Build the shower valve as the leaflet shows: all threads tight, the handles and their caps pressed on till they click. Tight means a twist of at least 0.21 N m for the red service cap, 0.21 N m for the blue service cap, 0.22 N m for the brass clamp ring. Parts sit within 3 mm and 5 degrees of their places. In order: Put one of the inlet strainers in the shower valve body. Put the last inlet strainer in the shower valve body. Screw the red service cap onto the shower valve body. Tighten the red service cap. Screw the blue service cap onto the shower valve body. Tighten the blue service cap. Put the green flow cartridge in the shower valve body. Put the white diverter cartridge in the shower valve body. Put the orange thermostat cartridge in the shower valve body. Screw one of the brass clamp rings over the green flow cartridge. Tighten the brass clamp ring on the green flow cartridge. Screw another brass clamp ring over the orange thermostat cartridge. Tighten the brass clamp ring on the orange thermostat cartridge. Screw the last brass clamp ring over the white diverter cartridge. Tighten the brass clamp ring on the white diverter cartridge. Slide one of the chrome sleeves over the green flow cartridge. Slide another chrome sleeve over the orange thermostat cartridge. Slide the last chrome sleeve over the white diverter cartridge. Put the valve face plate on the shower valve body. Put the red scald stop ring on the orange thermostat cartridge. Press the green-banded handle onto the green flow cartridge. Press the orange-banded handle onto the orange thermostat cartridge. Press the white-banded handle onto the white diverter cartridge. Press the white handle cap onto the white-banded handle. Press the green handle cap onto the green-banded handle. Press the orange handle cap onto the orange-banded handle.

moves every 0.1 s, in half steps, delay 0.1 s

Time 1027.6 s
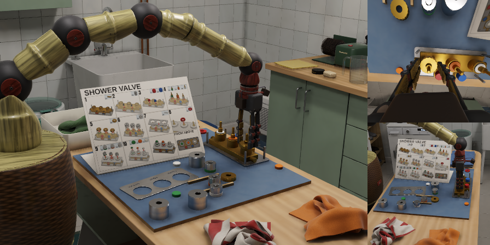C519 R557667689499600500437500578050e468554649

R498496501500498500500
R498496501500458500500
R498496497499412498500
R498496497499388498500
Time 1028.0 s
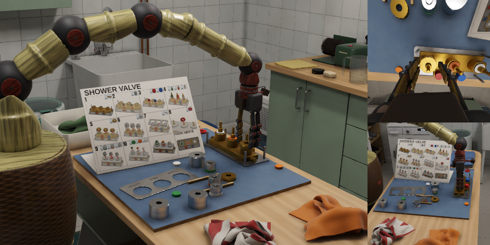C519 R557667689499600500430500572059e468554649

R498496497500386500500
R498496497500386500500
R498498497500386500500
R498496497500384500500
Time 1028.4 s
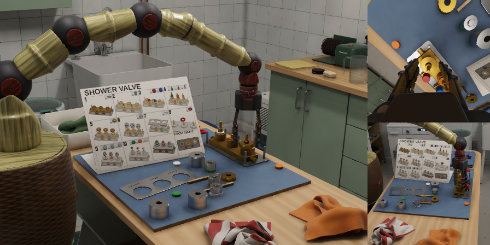C519 R557667689500600500400500498059e468554649

R498496497498384501500
R498496497498386501500
R499496498500386500500
R499496498500386500500
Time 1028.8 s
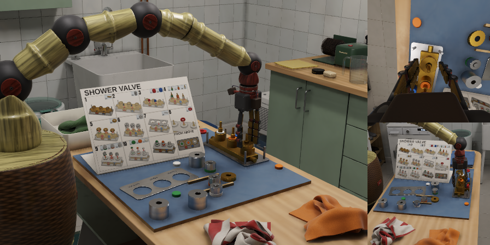C519 R556667689500600500435500424059e468554649

R498496497500386500500
R498496497500386500500
R498496497500384500500
R498496497500384500500
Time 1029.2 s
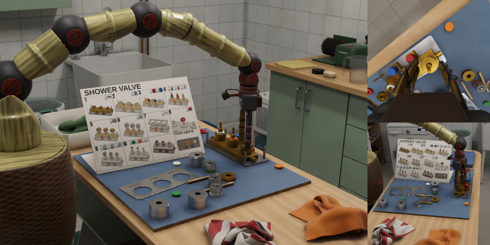C519 R557667689500600500512500401059e468553649

R498498497498386501500
R499496498498386501500
R499496498500386500500
R499496498500386500500
